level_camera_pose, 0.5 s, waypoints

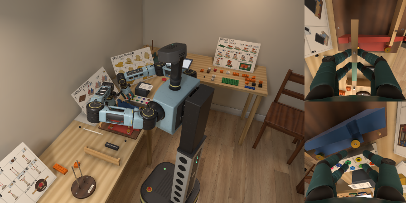R -179 1116 1402, 18 96 19, -73 0 68, 34, tips 19 -25 132, 19 25 131, -19 25 131, -19 -25 131. L -283 1050 1153, -3 100 2, 94 4 -34, 5, tips 20 9 130, 19 -12 131, -19 -12 130, -19 9 130. Base. Camera 1212, 1 64 77, 100 -1 0
R455779601518596519427500568034t500500500i500500500m500500500r500500500 L429763538497600502594504466005t500500500i500500500m500500500r500500500 B500500500

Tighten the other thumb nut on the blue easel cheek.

R455790601518596519427500568034t500501500 L429763538497600502594504466000t499472482i499541468m499539470r499462470
